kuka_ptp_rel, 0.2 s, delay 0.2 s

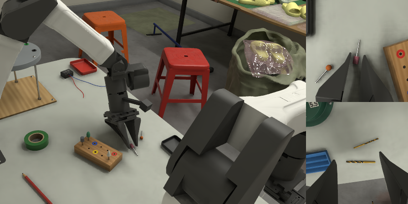R joints 0 28 71 84 90 0, 398 -296 114, -6 1 -100, -1 100 1, 75. L joints 19 27 106 42 62 101, 389 64 17, -7 -47 -88, -99 16 0, 21. Camera -17 -415 598, 57 59 -57, 76 -64 11

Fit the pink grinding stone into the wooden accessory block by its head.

L: PTP_REL {A1 -0.01, A2 -0.02, A3 0.05, A4 -0.03, A5 -0.05, A6 -0.02}
L: GRIP(16.7)
